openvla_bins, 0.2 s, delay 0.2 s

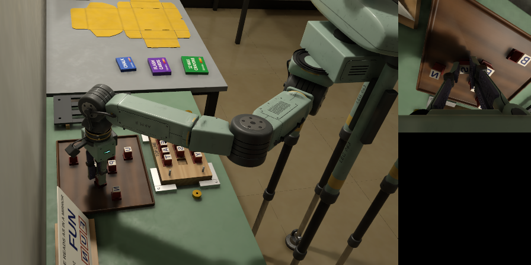R -272 116 1118, -14 76 63, -64 -56 53, 20. Base. Camera 879, 14 -76 -63

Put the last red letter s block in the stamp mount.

130 122 124 128 127 127 26 128 128 128
